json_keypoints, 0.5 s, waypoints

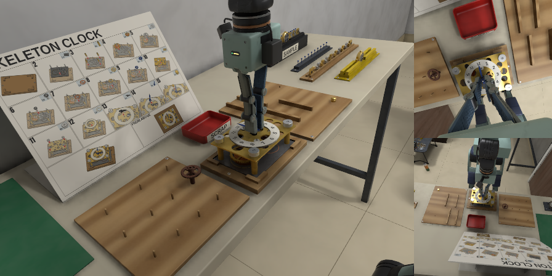R 442 -2 81, 0 0 -100, -2 -100 0, 10. Base. Camera 130 451 396, 60 -60 -53, -75 -65 -11
{"arm": {"points": [442.4, -2.3, 201.1, 442.4, 13.1, 81.1, 441.8, -17.3, 81.0]}, "base": [0.0, 0.0, 0.000]}

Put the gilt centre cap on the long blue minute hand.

{"arm": {"points": [441.6, -2.1, 202.5, 442.4, 20.6, 82.5, 441.8, -24.8, 82.5]}, "base": [-0.3, 0.0, 0.000]}
